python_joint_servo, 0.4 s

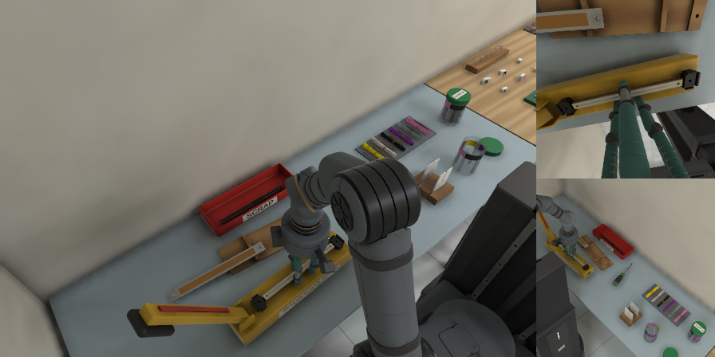R joints 15 90 21 122 -9 42 -59, 140 -335 73, 2 0 -100, -85 -53 -2, 36. Torso joints 704. Base. Camera 452 -4 924, -38 -54 -75, -80 60 -4
arm.servo_j([0.266, 1.563, 0.375, 2.135, -0.156, 0.738, -1.031])
arm.gripper.move(0.036)
torso.move(0.704)
base.move(0.000, 0.000, 0.000)

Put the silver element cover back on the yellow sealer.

arm.servo_j([0.270, 1.560, 0.361, 2.132, -0.162, 0.759, -1.036])
